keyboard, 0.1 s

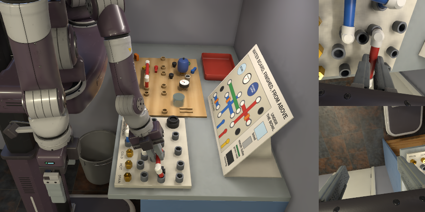R -193 581 447, 0 100 0, -2 0 100, 94. L 21 752 672, 37 93 0, 93 -37 1, 14. Base. Camera 828, 2 63 77, 100 -4 0

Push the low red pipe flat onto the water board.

L> d1 r3 j2 x14
